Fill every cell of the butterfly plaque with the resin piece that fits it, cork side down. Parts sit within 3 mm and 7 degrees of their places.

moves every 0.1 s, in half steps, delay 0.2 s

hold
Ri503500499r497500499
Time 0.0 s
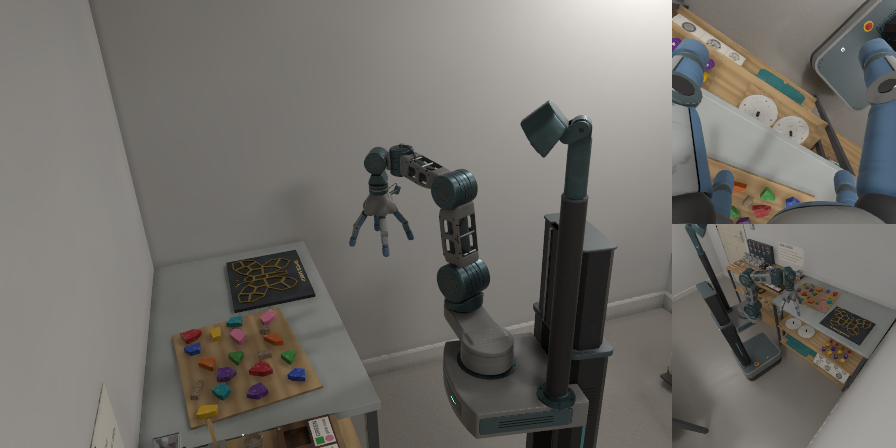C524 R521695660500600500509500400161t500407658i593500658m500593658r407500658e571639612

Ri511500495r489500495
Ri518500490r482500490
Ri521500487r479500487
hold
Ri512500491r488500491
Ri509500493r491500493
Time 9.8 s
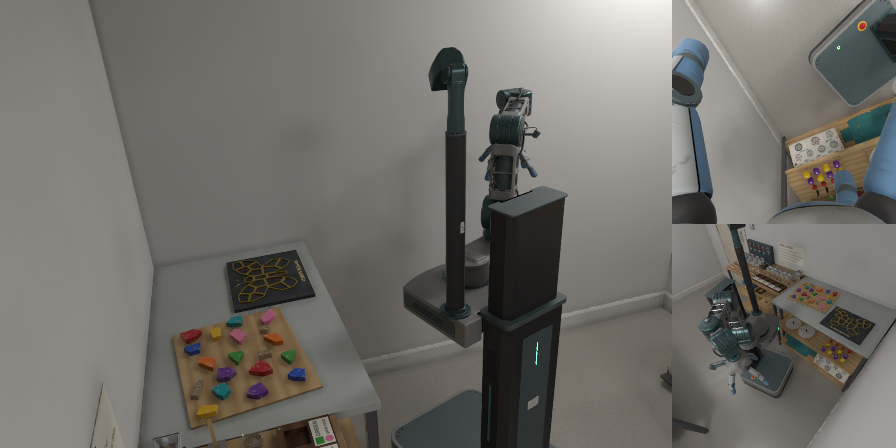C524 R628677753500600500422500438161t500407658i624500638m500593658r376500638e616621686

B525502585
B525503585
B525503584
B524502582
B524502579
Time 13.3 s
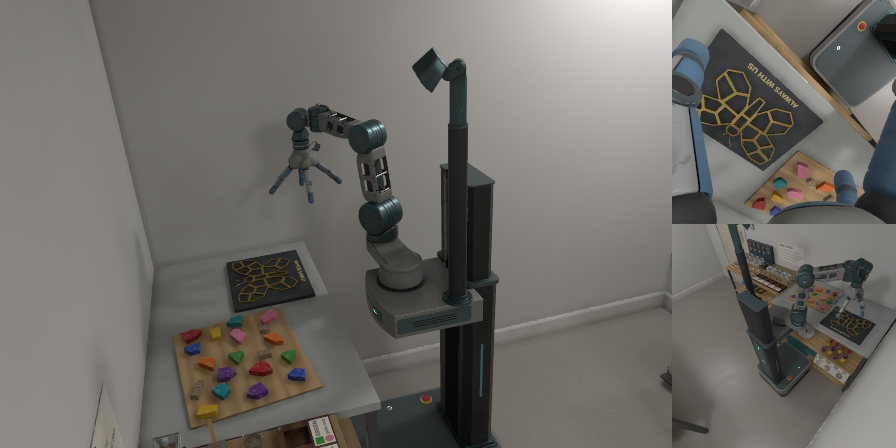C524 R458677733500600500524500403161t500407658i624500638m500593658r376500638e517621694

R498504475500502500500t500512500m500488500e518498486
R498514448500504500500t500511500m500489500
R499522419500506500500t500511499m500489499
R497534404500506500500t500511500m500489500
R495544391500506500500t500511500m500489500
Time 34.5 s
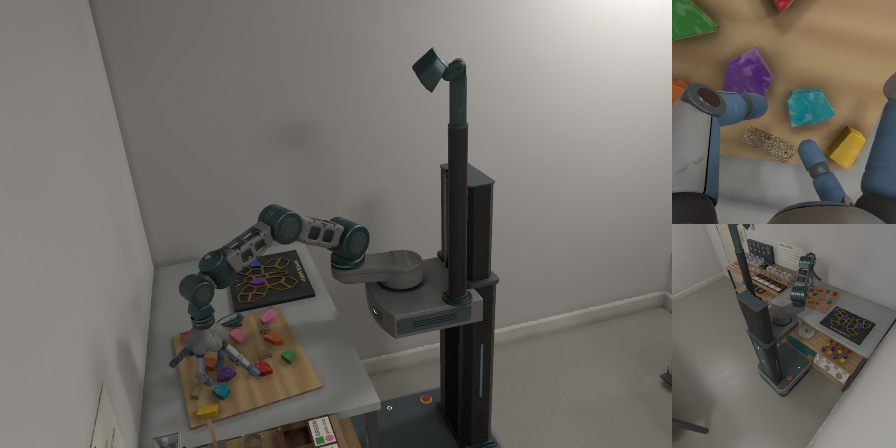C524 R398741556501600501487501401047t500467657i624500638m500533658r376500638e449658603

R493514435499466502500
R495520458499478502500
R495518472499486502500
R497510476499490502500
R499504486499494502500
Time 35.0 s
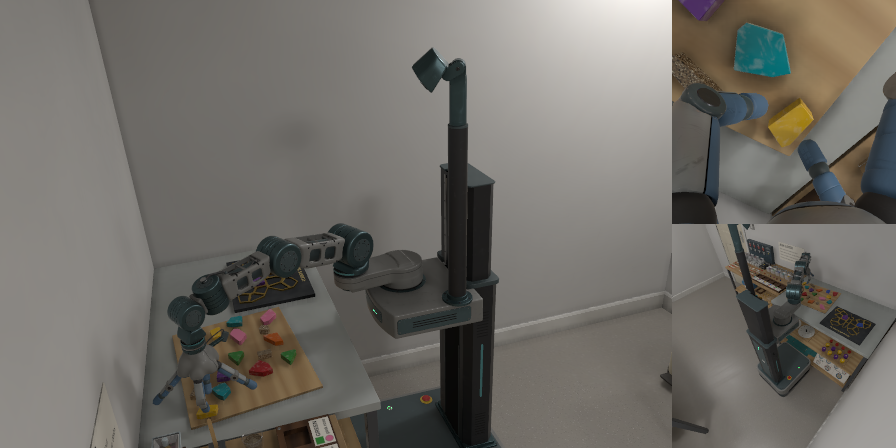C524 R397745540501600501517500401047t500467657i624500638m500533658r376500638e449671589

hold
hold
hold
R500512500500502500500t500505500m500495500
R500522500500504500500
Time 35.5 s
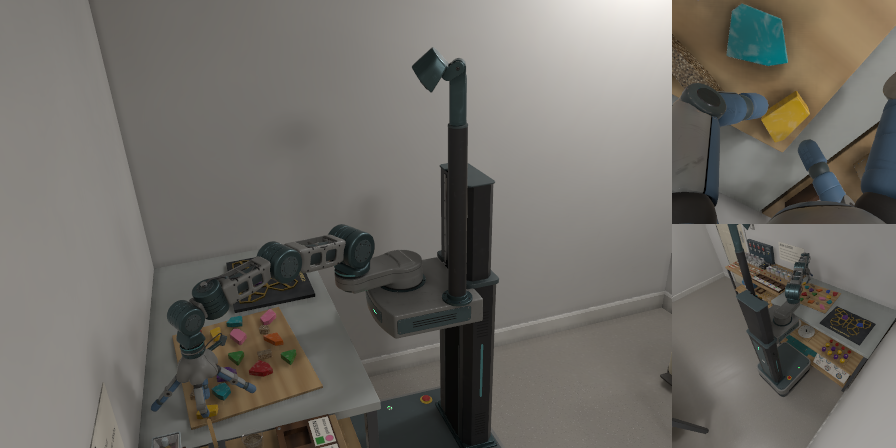C524 R397745538500600500519500402047t500467657i624500638m500533658r376500638e449673587

R499522502t500505500m500495500
R498514499t500505500m500495500
R500506500t500505500m500495500
R500502500t500505500m500495500
Rt500505500m500495500
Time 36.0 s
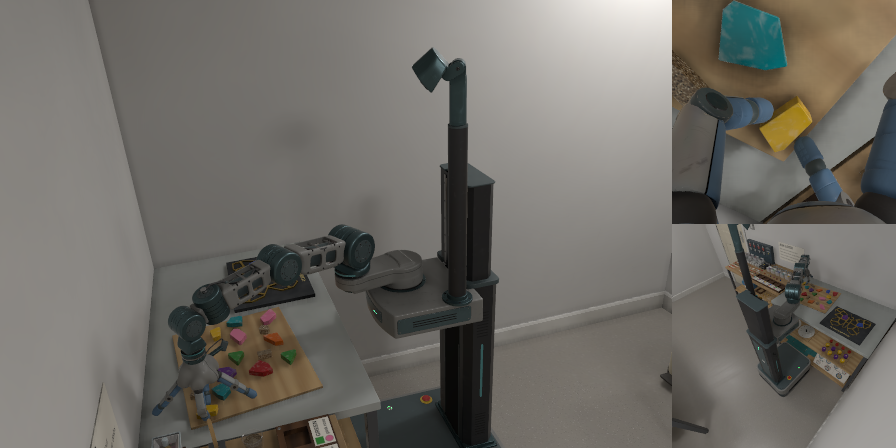C524 R397750538500600500518500402031t500476657i624500638m500525658r376500638e449675587

Rt500503500m500497500
Rt500502499i499500501m500496498r501500501
R500498500i497500502m500495497r503500502
R500486500i496500503r504500503
R502470504i496500504m500496498r504500504
R502460525500508500500i495500504m500497499r505500504
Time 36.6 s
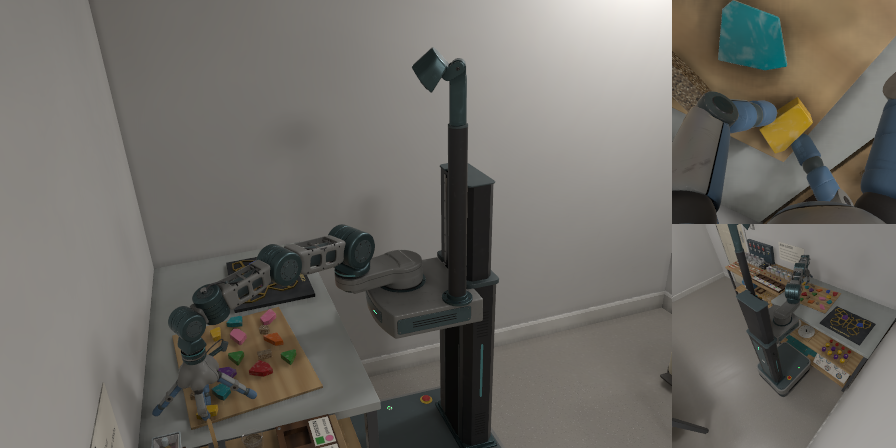C524 R397749538500600500518500402027t500477658i622500640m500523657r378500640e449674587

R500462551500516500500i495500504r506500504e498448551
R499468579500526500500
R501478599500532500500
R504488613500536497500
R503496623500538497500i498500501r500500501
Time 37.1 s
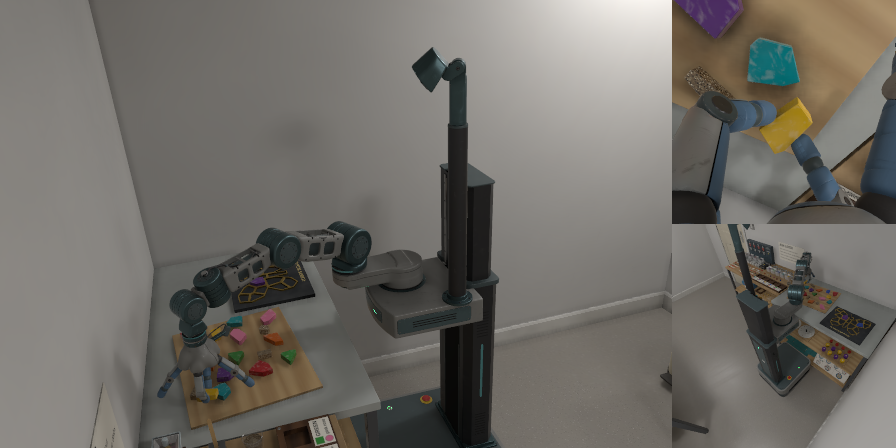C524 R397741550499600500504500400028t500477658i616500645m500524657r386500645e449660601

R502498627500540500500
R502498627500540500500
R504500626501540498500
R504500626500540497500
R504500626500540497500r499500499
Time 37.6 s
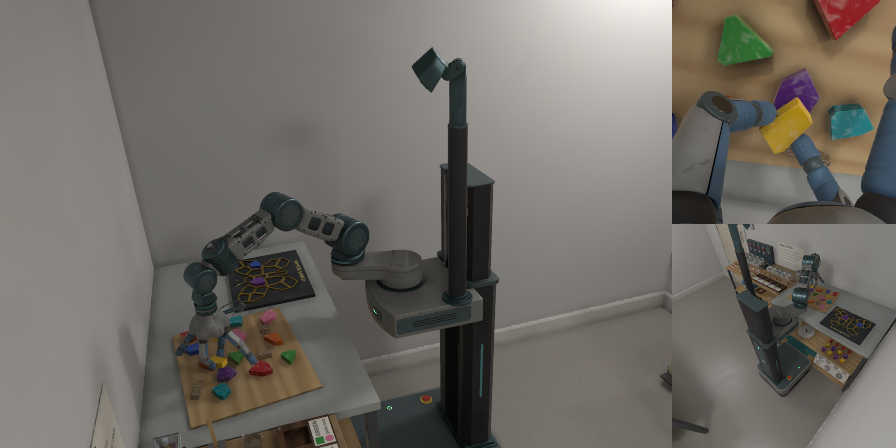C524 R397740583499600500468499405028t500477658i614500646m500524657r385500646e452645625

R504498626501540498500e514480581
R502500627501540498500e515482580
R502500627500540500500r501500500
R504500626500540500500
R502500625501540498500
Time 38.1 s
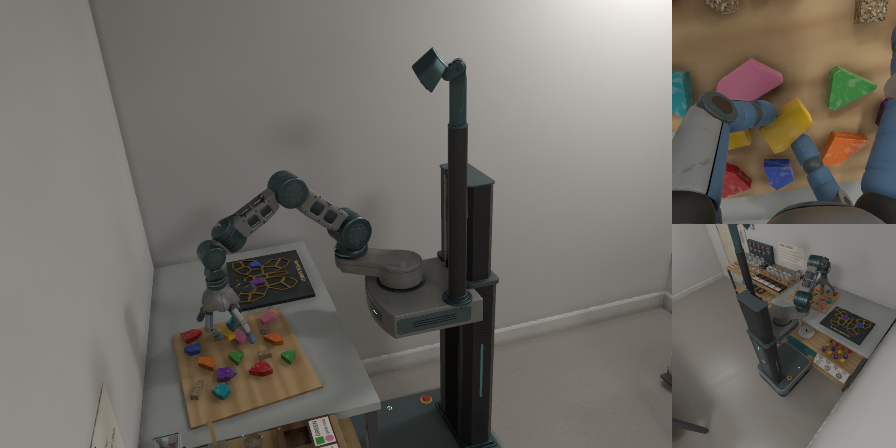C524 R398740617500600500436500423028t500477658i614500646m500524657r385500645e455639646

R502498627501540498500
R501500626501540498500
R504500626500540500500
R503500623500540500500
R503500612501536498500
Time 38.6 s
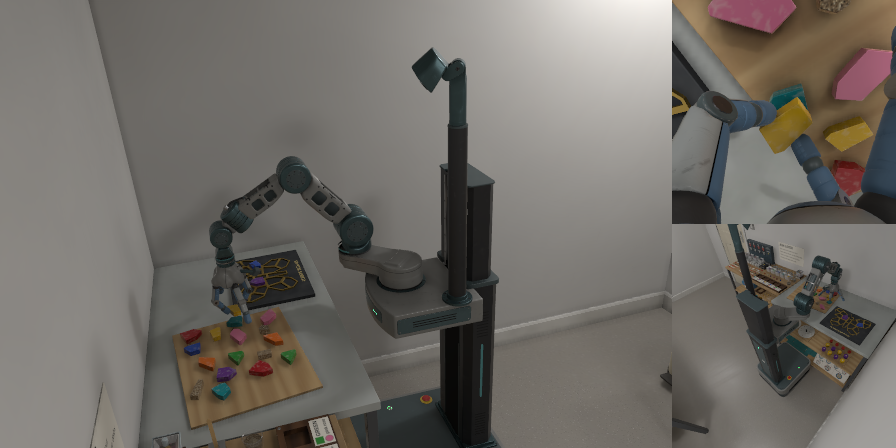C524 R398740653500600500411500455028t500477658i614500646m500524657r386500646e458636664

R502504592501528498500
R500514564502520501500
R501520541502514501500
R502518528500510500500
R500510521500506500500
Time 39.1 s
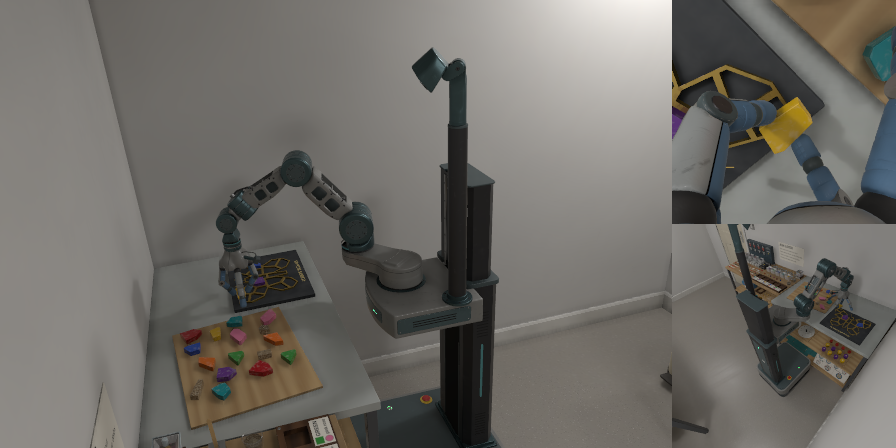C524 R399742674500600500403500477028t500477658i614500646m500524657r386500646e458637674

hold
R500500503
hold
hold
R503508500
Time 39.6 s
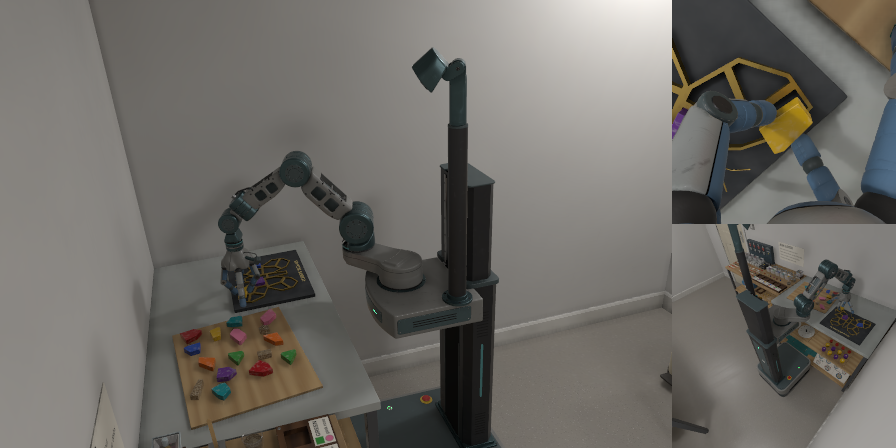C524 R399744678500600500402500480028t500477658i614500646m500524657r386500646e458637676

R504514498500502500500e500508506
R503516500
R502512501
R498510499
R500512500
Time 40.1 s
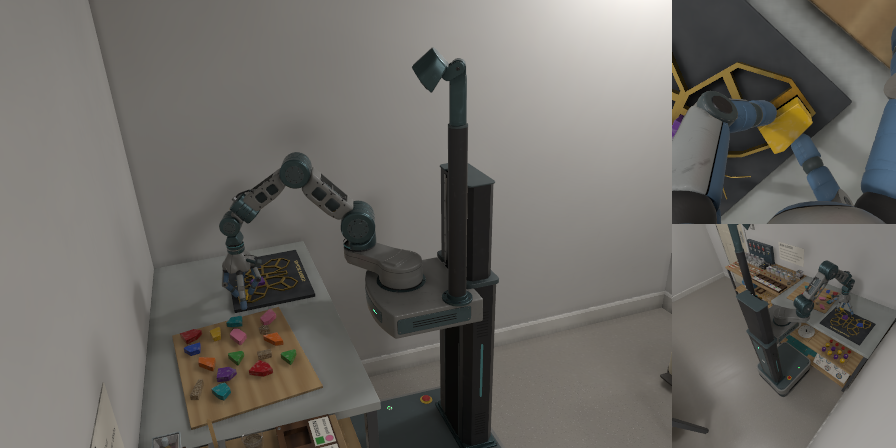C524 R399747678500600500402500481028t500477658i614500646m500524657r386500646e457639677

hold
hold
hold
Rt500501499m500499499
R500498500t500499500m500500499
R500496500t500498500m500502500
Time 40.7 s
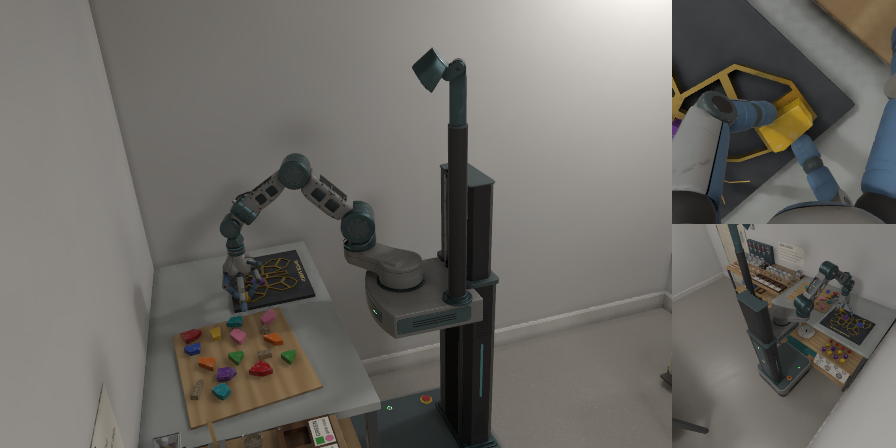C524 R399748678500600500402500481028t500477657i614500646m500524657r386500646e457639677

R498492499t500496500m500504500
R500482500t500490500i503500498m500510500r497500498
R501472496500498500500i507500495m500508500r494500496
R502470480500494500500i507500495r493500495
R501474456500488500500i507500495r494500495
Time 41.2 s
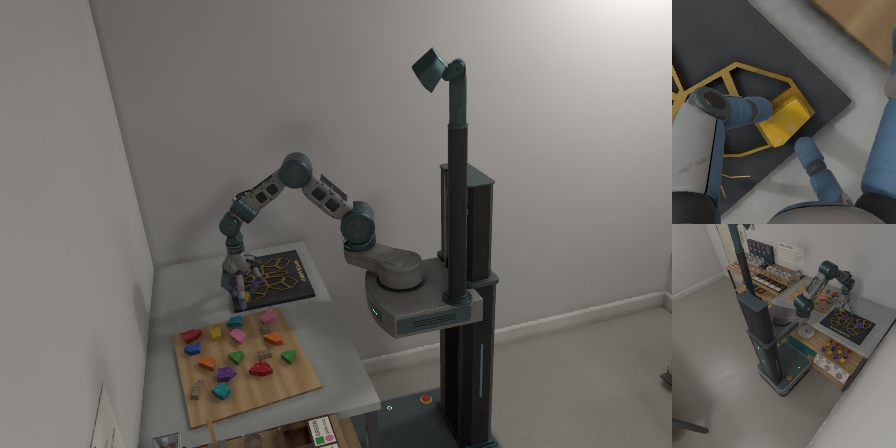C524 R399744678500600500402500481045t500468657i616500644m500532657r383500644e458638676

R504486426500480500500r496500496
R507496405500474500500i503500497r497500497
R507500386500470500500
R506500378500468500500
R508500373500466500500
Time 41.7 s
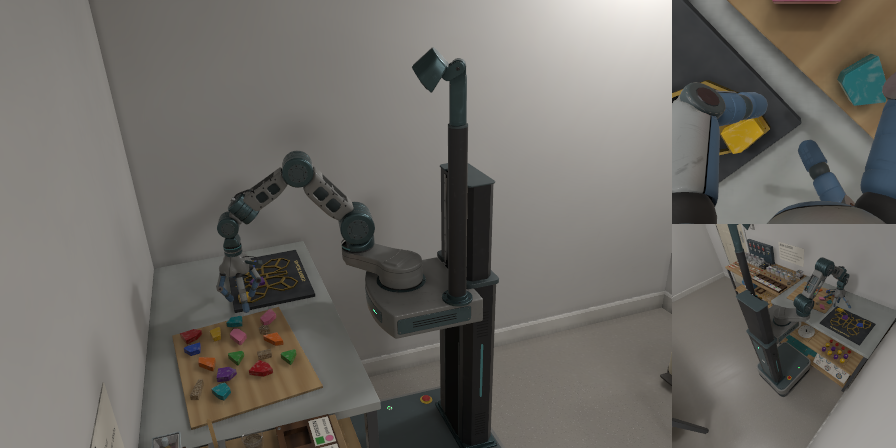C524 R401741658500600500407500463049t500466657i623500639m500534657r377500638e460635666

R509500375500466500500
R507502389500470500500
R505506406500474500500
R504516435498482499500
R504522459498488499500
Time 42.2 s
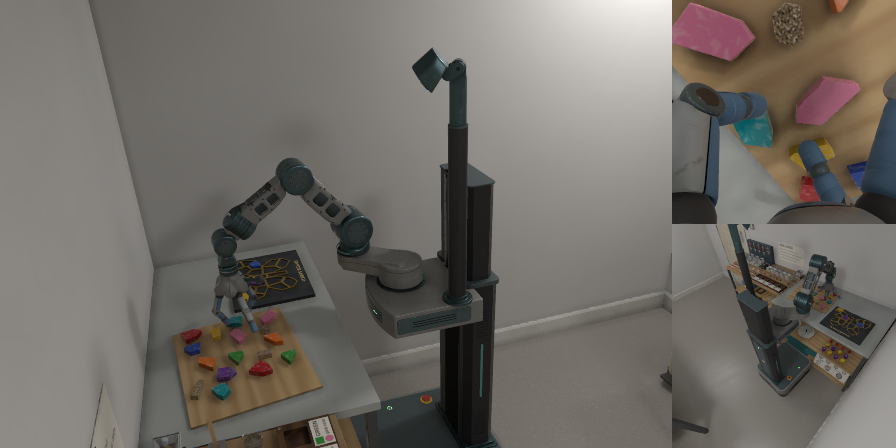C524 R403742627500600500422500438049t500466657i624500638m500534657r377500638e458636650

R502518480500494500500
R499510489
R500504494
hold
hold
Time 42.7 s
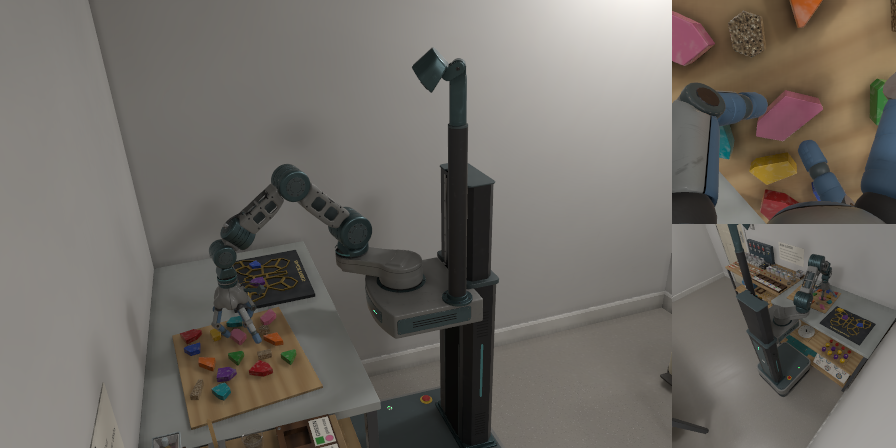C524 R403745621500600500425500433049t500466657i624500638m500534657r377500638e456638646

R502510501t500505500m500495500
R502520501e495512503
R502522501t500505500m500495500
R502516501t500505500m500495500
Rt500505500m500495500
Rt500505500m500495500
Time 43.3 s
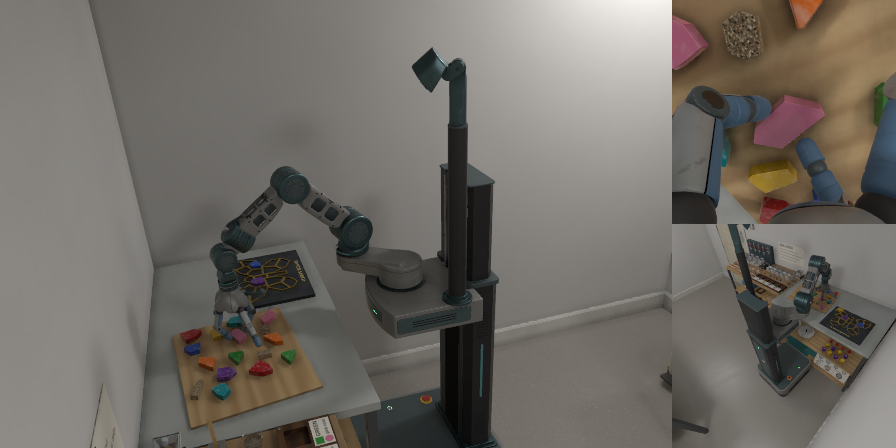C524 R404749621500600500425500434038t500472657i624500638m500529657r377500638e455640646

Rt500502499m500498499
R500498500i498500502m500496498r502500502
R500486500i497500503r503500503
R500470503t500503499i496500503m500495498r504500503
R508462521i497500503r505500504
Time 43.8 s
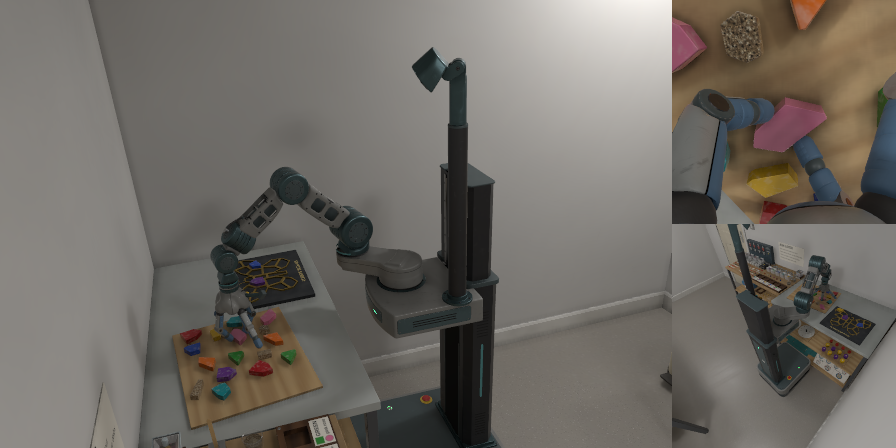C524 R404748621500600500425500434034t500474657i622500640m500527657r378500640e455639646

R518462543i497500503r505500504
R530470569i495500504r503500502
R540480591i498500501r503500502
R545490609
R550496616i498500501r501500501
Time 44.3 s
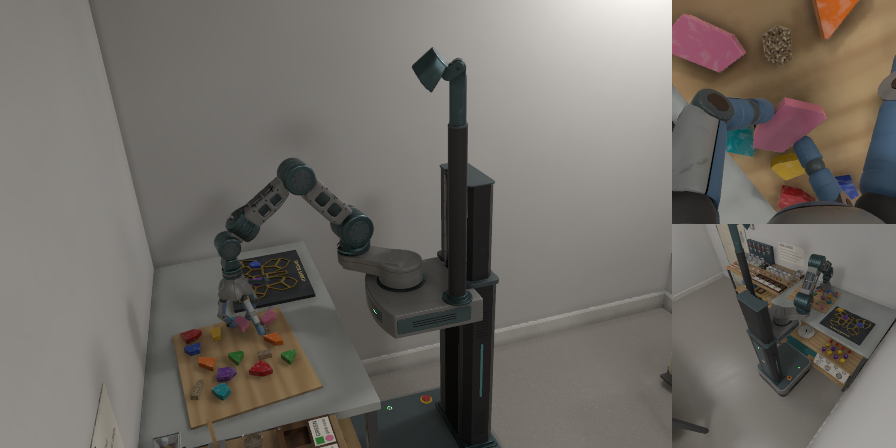C524 R408741632500600500425500434033t500474657i617500644m500526657r384500644e464632656

R550500619
R550500619
R551498620
R551498620
R550500619500502500500
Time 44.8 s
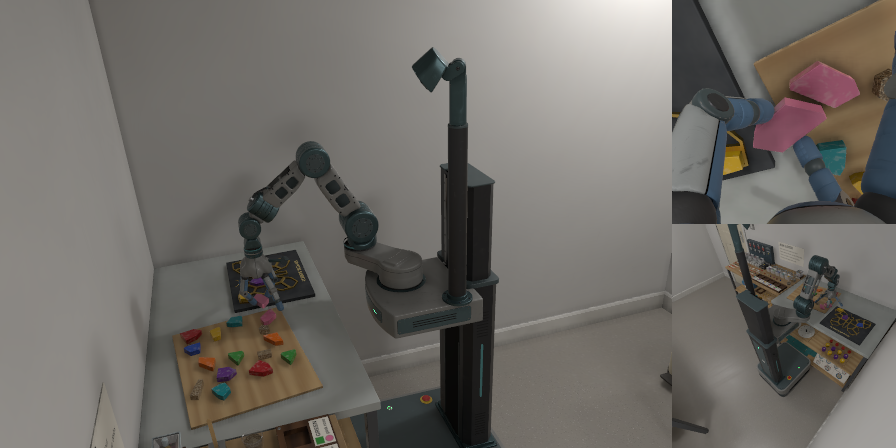C524 R421740663500600500425500433033t500474657i615500645m500526657r385500645e476627674

R550500616
R543500605
R537504588e530504542
R525514562e515508532
R518520540
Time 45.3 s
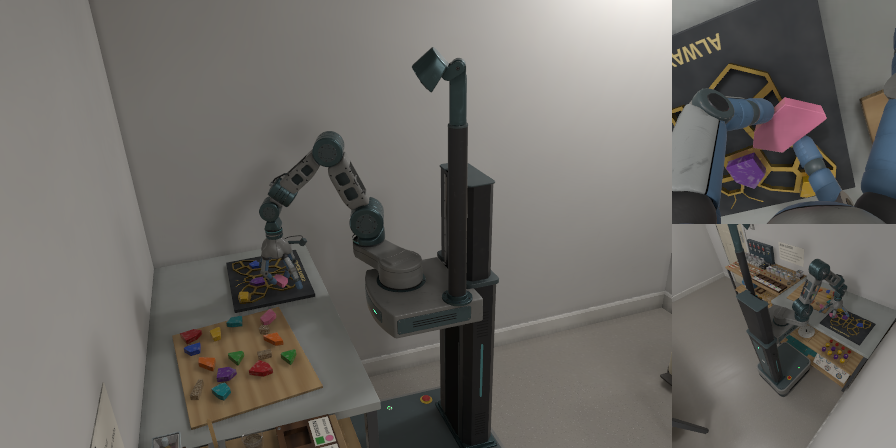C524 R434740695499600499425499434033t500474657i615500645m500526657r385500645e487626688

R510518522
R505510512
R503504505
hold
R500500500
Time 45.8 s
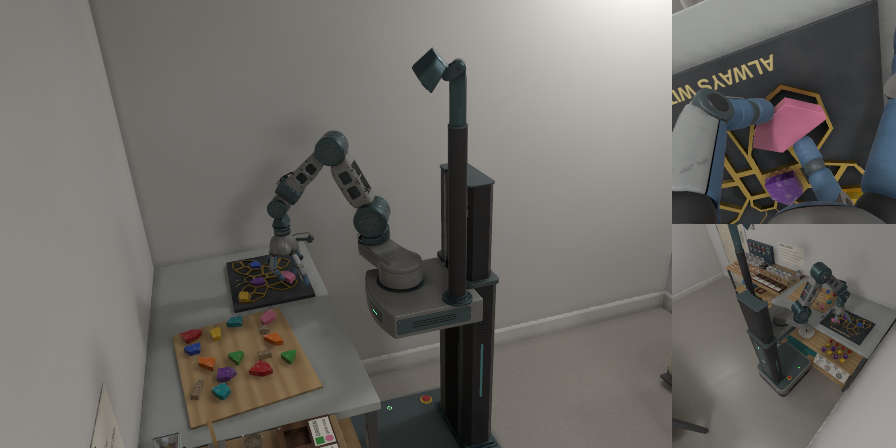C524 R437744701500600500425500434033t500474657i615500645m500526657r385500645e487627691

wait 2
R500506500
R502512501500502500500
R500514503
R499512502
R500512500
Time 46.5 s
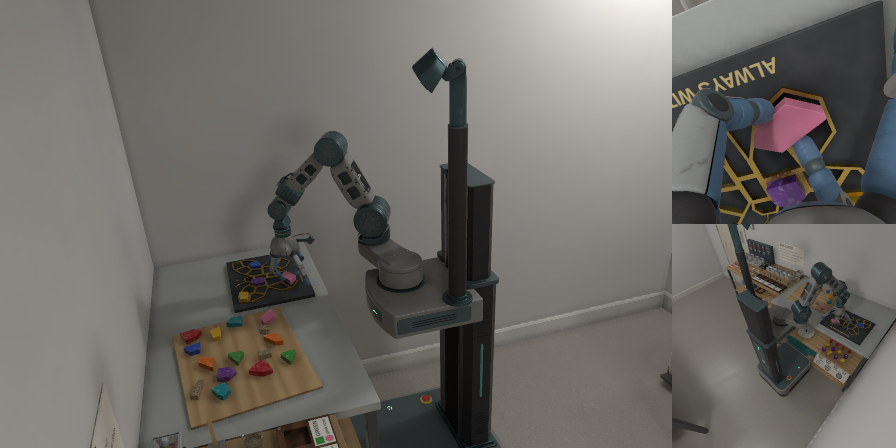C524 R437745701500600500424500435033t500474657i615500645m500526657r385500645e485628691

R501510498
R500506500
hold
hold
Rt500502499m500497499r501500501
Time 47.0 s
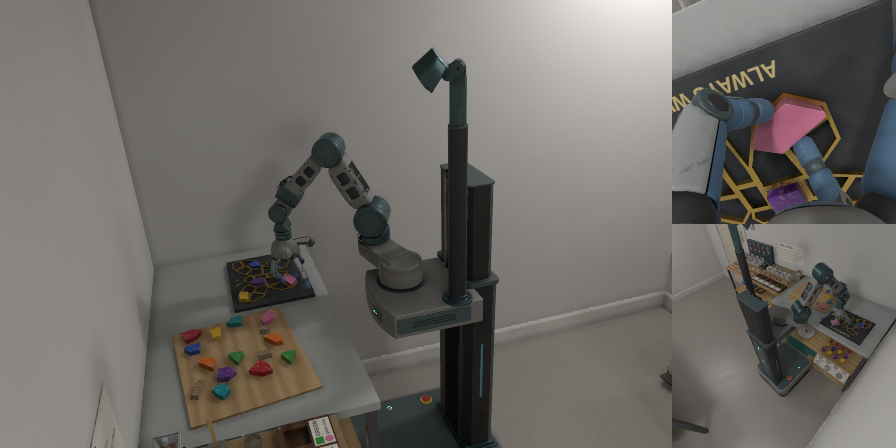C524 R437748701500600500424500435033t500474658i615500645m500526657r385500645e484629692

R500498500t500501500m500499500r500500501
R500496500t500499500m500501500r500500499
R500494500t500497500m500503500
R500482500t500495500m500505500r498500498
R498470496t500491500i504500497m500508500r496500496
R499470477500502500500t500493500i507500495
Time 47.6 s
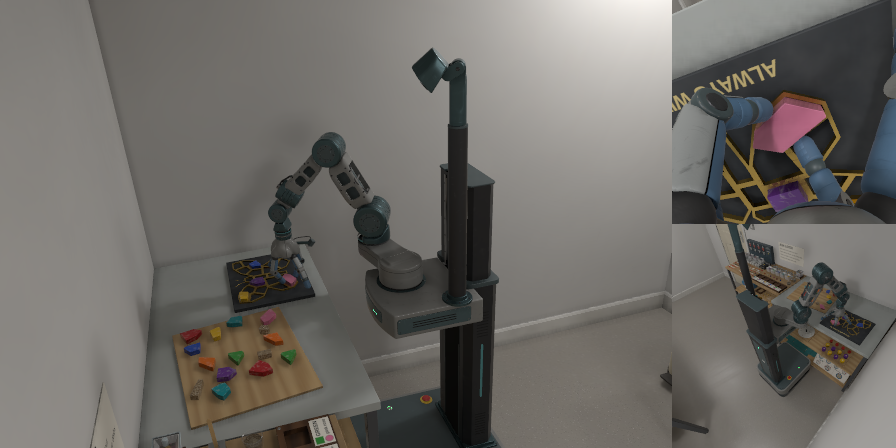C524 R437746701500600500424500435039t500471658i615500645m500529657r384500645e485628691

R496478454500506500500i507500495r495500496
R493488427501508498500i505500496m500502500r495500496
R490496409501510498500i503500497
R489500394498512499500
R489500386498514499500
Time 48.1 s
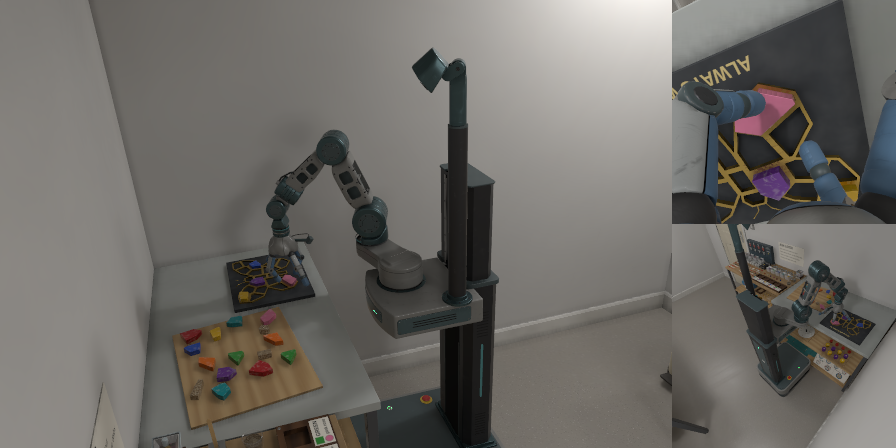C524 R436741687500600501421500439053t500464658i623500639m500536657r378500640e487625684

R488500380500514500500r499500499
R488500380500514500500
R490500379498514499500
R490500382497514500500e476506449
R488500380499514502500e475508446
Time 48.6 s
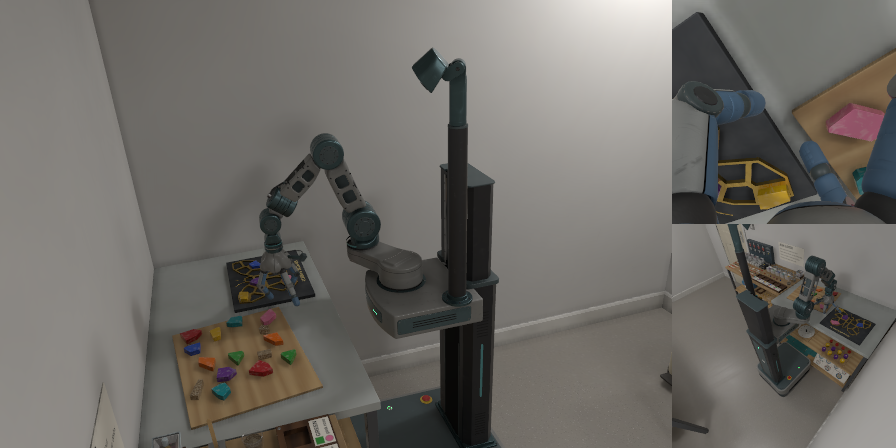C524 R433741659500600501414501449053t500464658i624500638m500536657r376500639e482624669

R490500382500514500500
R488500380500512500500
R488500380499512502500
R487500382497514500500
R488500383498514499500
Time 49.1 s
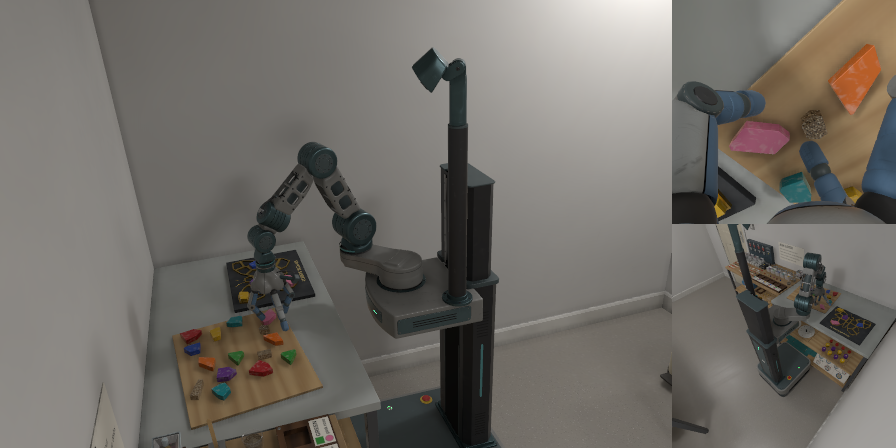C524 R430741628500600501408500460053t500464658i624500638m500536657r376500638e475627653

R489502394500512500500
R492506413499510502500
R493514441499506502500
R496520462499504502500
R497518476
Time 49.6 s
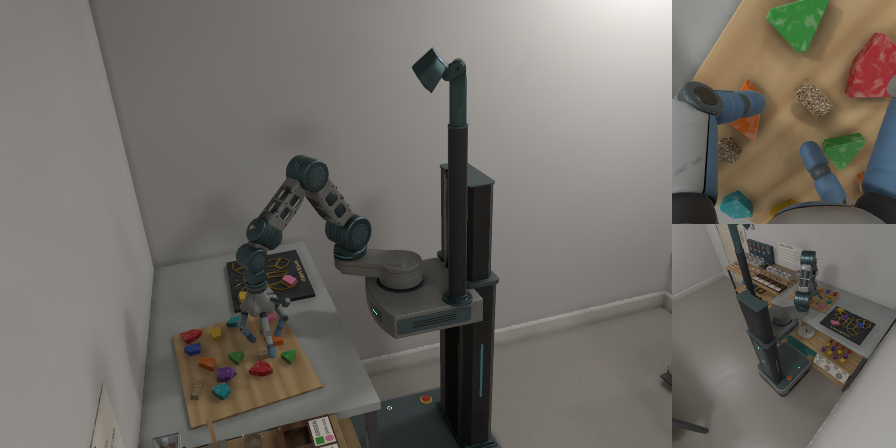C524 R428743599500600501404500471053t500464658i624500638m500536657r376500638e469631636

R498510485
R499504492
hold
R500500500500502500500
hold
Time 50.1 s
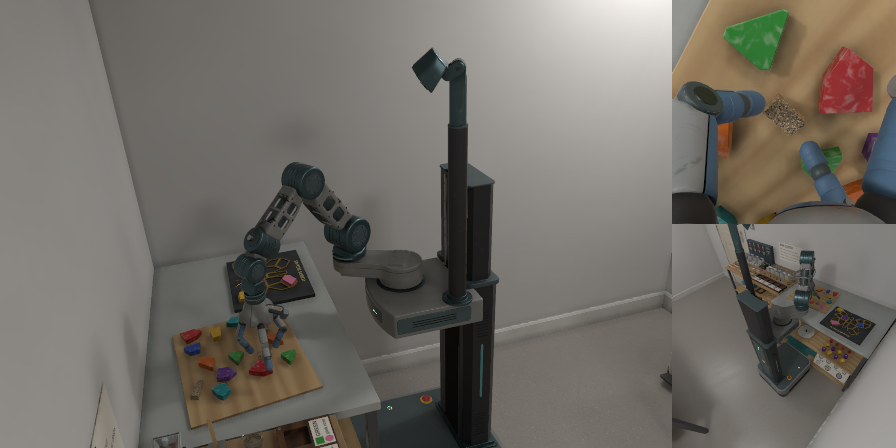C524 R428745595500600500404500472053t500464658i624500638m500536657r376500638e467632632

hold
R502512501t500506500m500495500
R502524501
R500526500t500506500m500495500
R500516500t500506500m500495500
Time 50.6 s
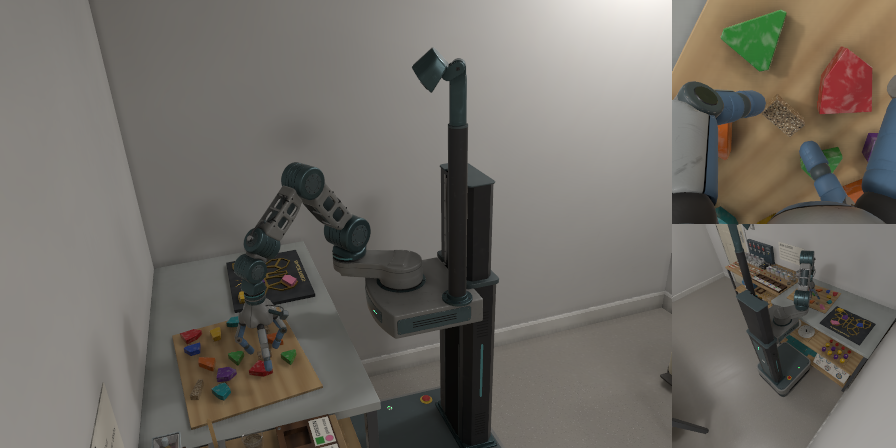C524 R428747596500600500404500473048t500467658i624500638m500534657r376500638e466633631

R500508500t500506500m500495500
R500502500t500506500m500495500
Rt500502498i498500501m500496498r501500500
R500498500t500502498i495500504r502500502
R500486500i494500505r505500504
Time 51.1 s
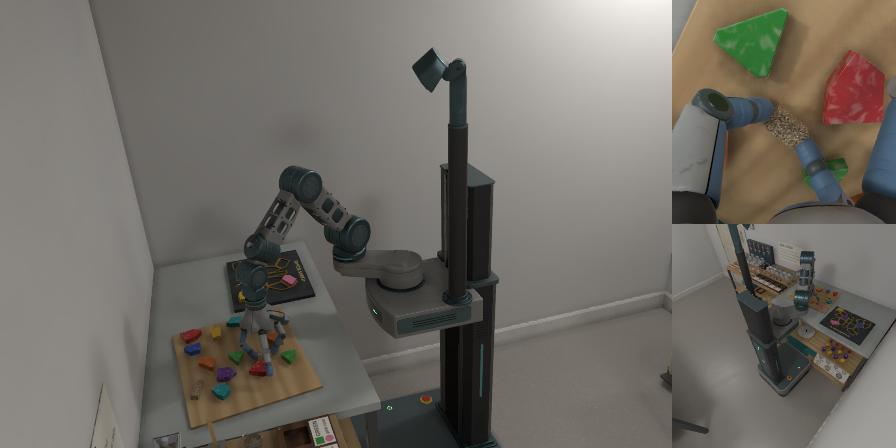C524 R428750595500600500404500473037t500473658i623500639m500530658r377500639e465634631

R499470504i497500503r506500505
R496462526i497500503r506500505
R492462552i496500503r505500504
R488470580
R485478602
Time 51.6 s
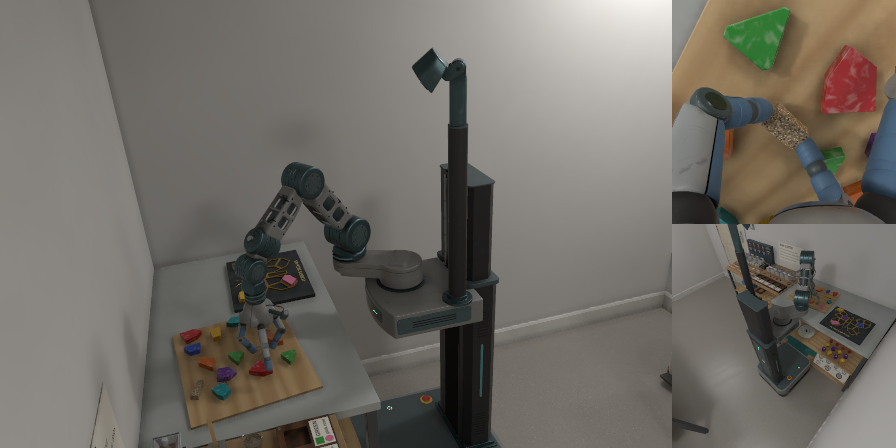C524 R427744599500600500404500473038t500473657i618500643m500529657r383500644e468630637

R482488620e512492577
R480494629e511496579
R479498633
R480500632
R480502632
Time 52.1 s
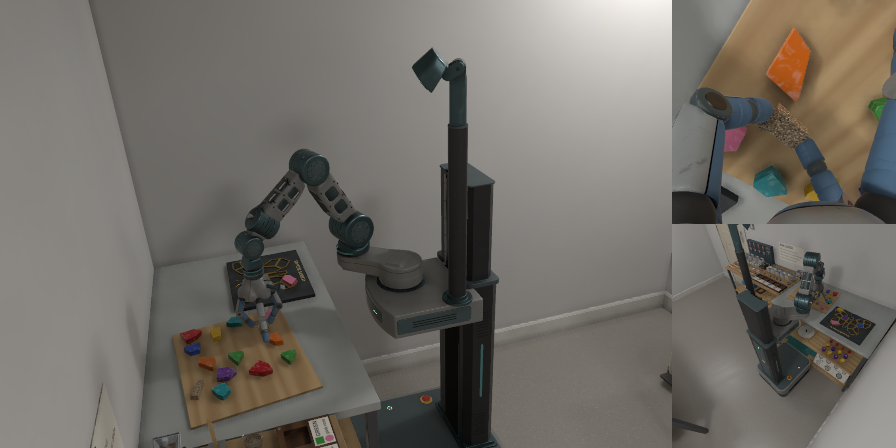C524 R422740628500600500404500473038t500473657i615500646m500529657r385500646e471628656

R480500634
R480500634
R480500632501502498500
R480500632
R479500633
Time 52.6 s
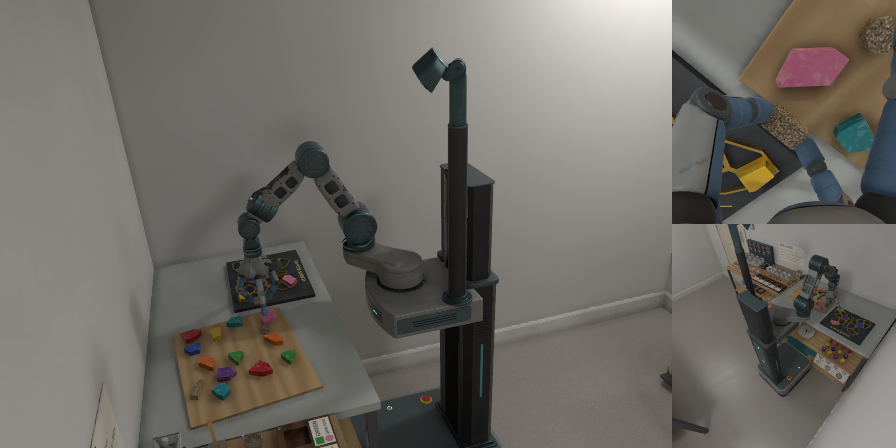C524 R417740663500600500404500473038t500473657i615500646m500529657r385500646e471629673

R479500633
R478500630
R483502616e494526558
R486504597
R490512569
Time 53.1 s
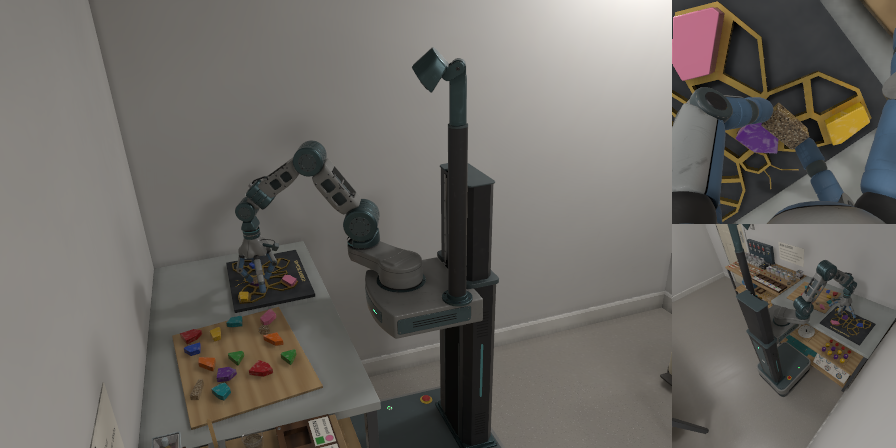C524 R411740698501600500404501473038t500473657i615500646m500529657r385500646e468634689

R491520543
R494518524
R498510517
R498504509
hold
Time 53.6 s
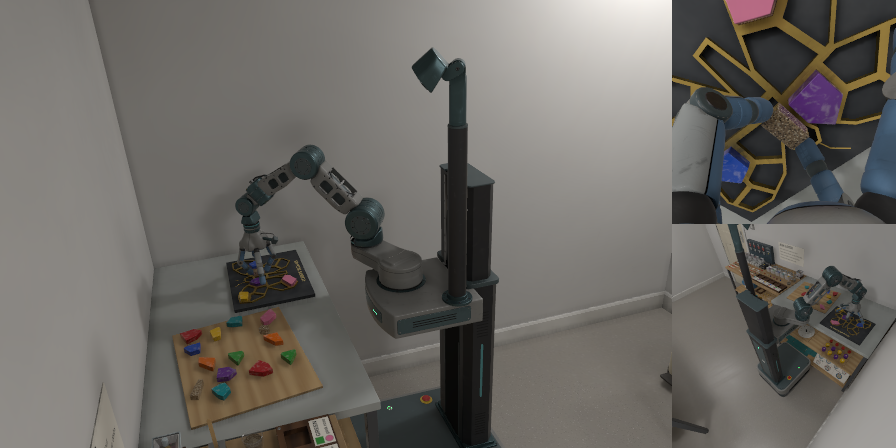C524 R409743713501600500404501473038t500473657i615500646m500529657r385500646e466639695

R500500500
hold
hold
R503508500499502502500
R506514500
R504516501
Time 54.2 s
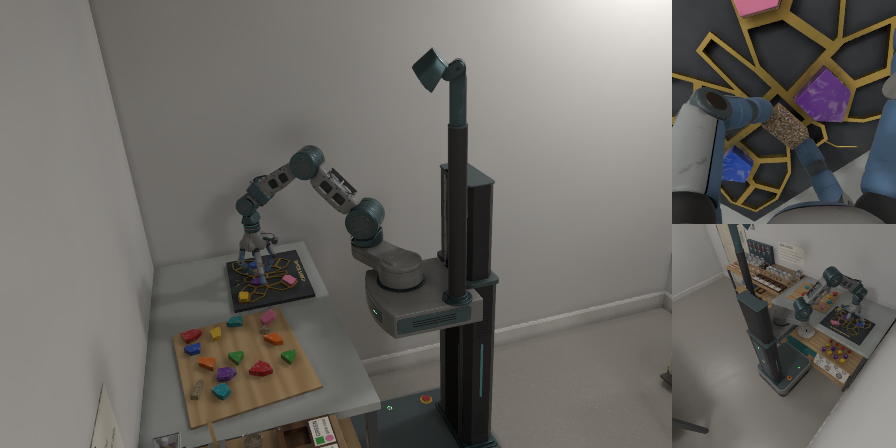C524 R409745713500600500403500474038t500473657i615500646m500529657r385500646e466639695

R500512500
R500510500
R500508500
R500506500
hold
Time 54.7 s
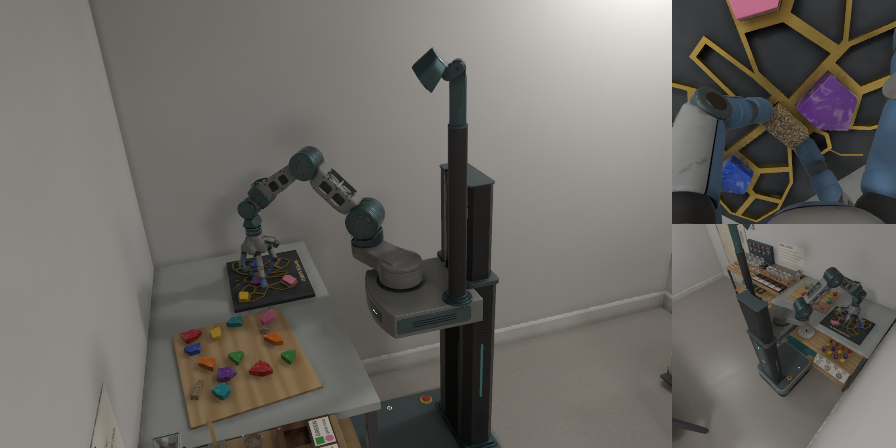C524 R409748713500600500403500474038t500473657i615500646m500529657r385500646e465640696

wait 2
Rt500501500m500498500
R500498500t500499500m500500501
R500496500t500498500m500502500
R500492500t500496500m500504500
R500480500m500504499
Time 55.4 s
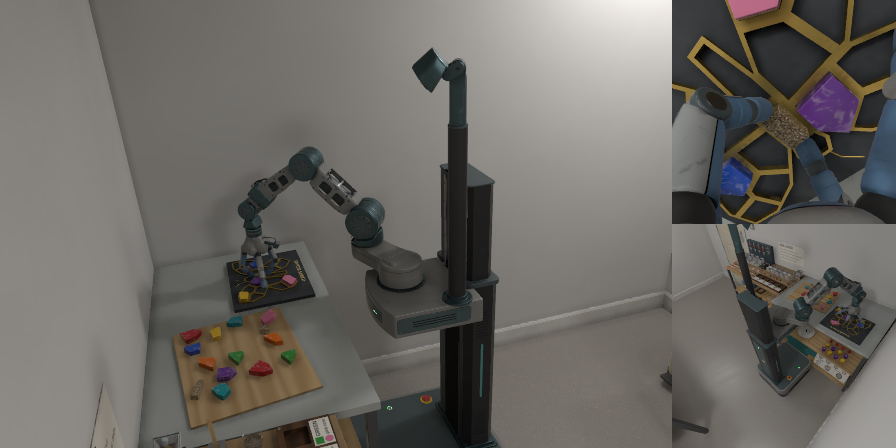C524 R409748713500600500403500474039t500472658i615500646m500530658r385500646e465640696

R498470496500498500500t500496500i503500498m500502500r497500498
R491470476500490500500i506500495r494500495
R484478454501478498500i507500494r493500494
R473488428501464498500i506500495r494500495
R466496409500454500500i504500497
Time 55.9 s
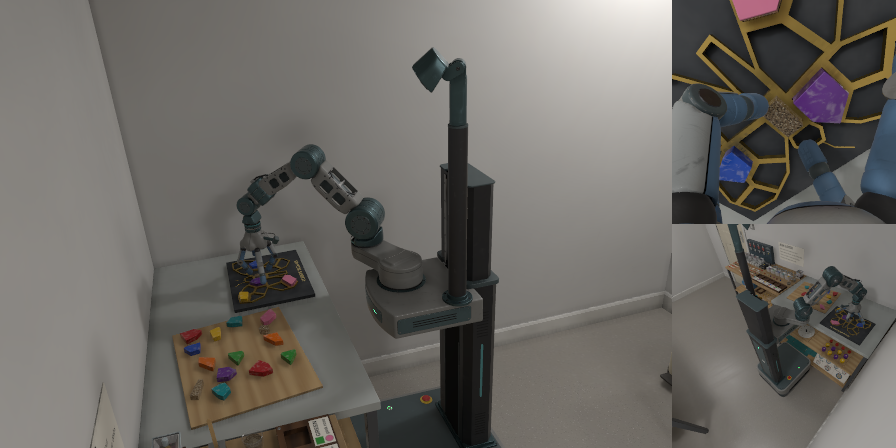C524 R408742710500600500405500470048t500467658i618500643m500534658r381500643e466637693

R461500393500448500500r498500498
R459500384500444500500i501500499
R456500378500440500500
R456500378500440500500
R456500381500440500500
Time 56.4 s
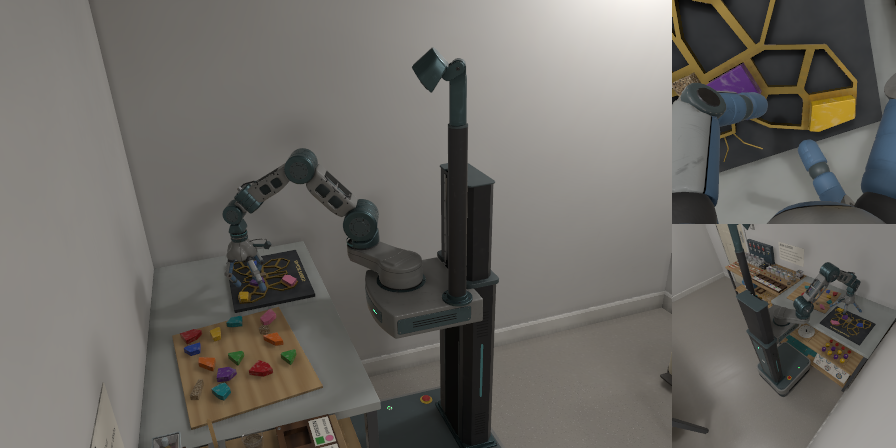C524 R399741684500600500428500431048t500466658i624500639m500534658r376500638e459639678

R456500381500442500500
R456500381499442502500
R457500379499442502500e466532438
R457500379500440500500
R456500381500440500500
